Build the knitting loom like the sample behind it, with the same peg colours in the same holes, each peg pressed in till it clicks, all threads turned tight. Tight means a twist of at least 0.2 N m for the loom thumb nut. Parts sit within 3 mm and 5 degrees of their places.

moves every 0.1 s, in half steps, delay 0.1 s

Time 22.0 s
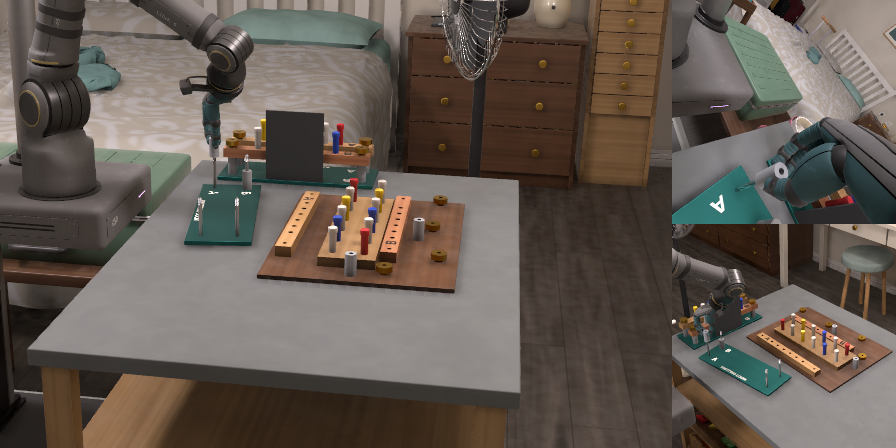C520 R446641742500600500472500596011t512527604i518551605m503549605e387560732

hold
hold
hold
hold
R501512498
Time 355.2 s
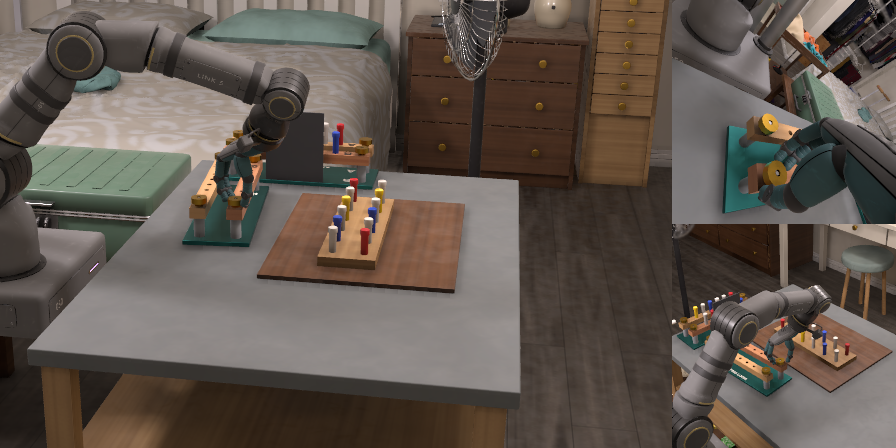C520 R461647679501600501428500569028t513519605i518559605m504559605e406583663

R498498499499566502500t500506500i500496500
R498500499500592500500i500496500m500497500
R498500499502612501500t501506498i500498499m500499499
R498498499502620501500t503512496i499495498m500498499
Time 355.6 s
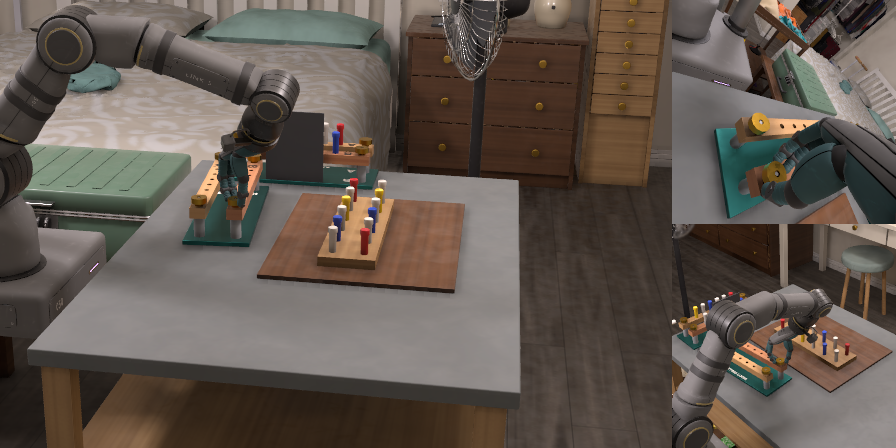C520 R461647679500600500451500587021t511522605i518556605m504555605e401580663

R498498499502622501500t504518494i499492497m500496498
R498498499500624500500t504516495
R500498500500624500500i500491498
R499498502500624500500m500495499
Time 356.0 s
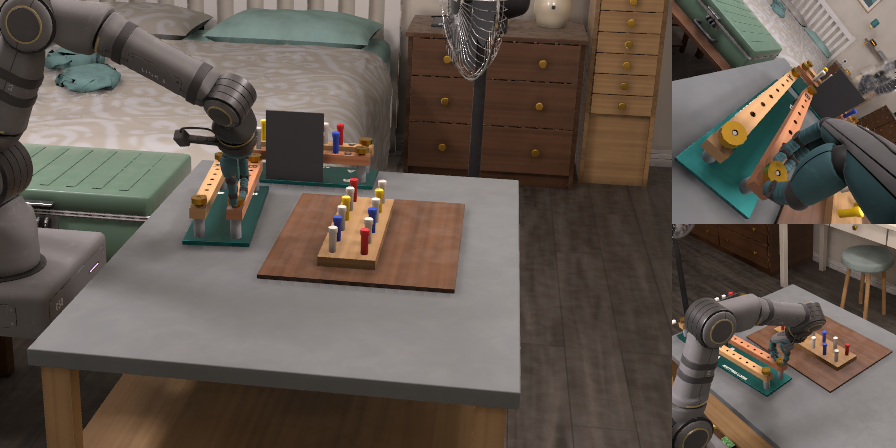C520 R461647679500600500517500598018t511524604i518555605m503555605e387573664

R500498500500622500500
R500498500500622500500
R498500499500620500500
R500498500501616498500
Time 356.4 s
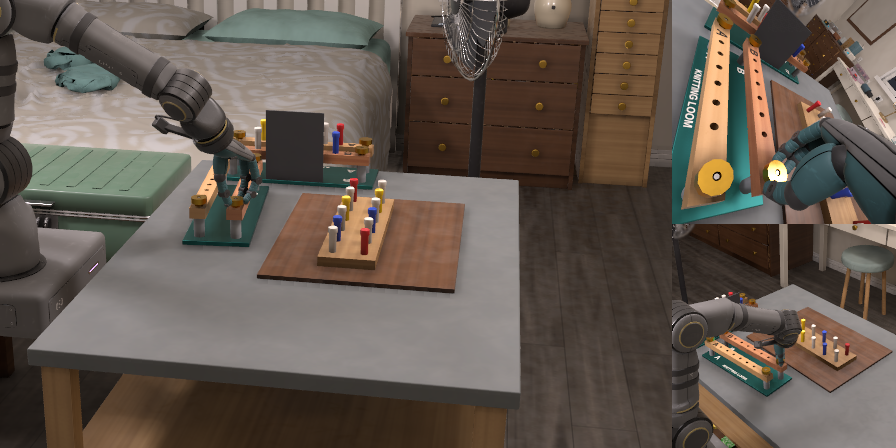C520 R461647679499600500577501564018t512525604i518555605m503554605e372569669

R500498500501610498500e452504548
R502498501499606497500
R503498499499596497500
R503498499498578499500
